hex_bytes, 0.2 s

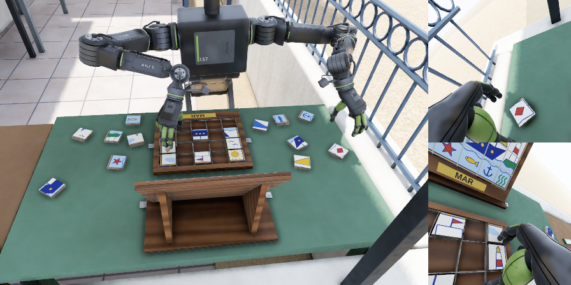R -121 742 788, 1 100 0, -35 0 -94, 79, tips 15 0 124, 23 94 125, 7 94 125, -10 40 66, -22 39 59. L 487 693 812, 0 100 0, -64 0 77, 79, tips 15 1 125, 24 -94 126, 6 -94 125, -10 -40 66, -22 -39 59. Base. Camera 793, 2 70 72, 100 -3 0

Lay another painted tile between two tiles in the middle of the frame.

5A584C81A8038065312C280080080080080080080080080080080080080080080085B76390C8127F97502CD800800800800800800800800800800800800800800800800800800
